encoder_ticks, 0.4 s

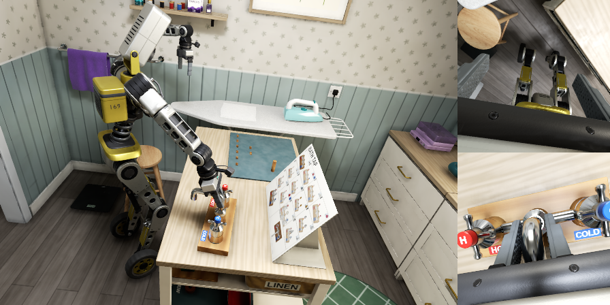R joints 35 135 -88 99 -40 26 -19, 139 -688 127, 32 -27 -91, -64 -77 0, 29. L joints 133 37 -101 101 126 -99 63, 378 142 343, 0 0 -100, 0 -100 0, 110. Torso joints 428. Base. Camera -341 -1342 852, 51 68 -53, 84 -54 11
2447,3583,1042,3173,1591,2340,1832,29,3557,2475,895,3200,3479,926,2767,110,428,0,0,2048

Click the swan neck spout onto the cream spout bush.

2437,3649,1105,3173,1611,2423,1832,29,3557,2475,895,3200,3479,926,2767,110,428,0,0,2048
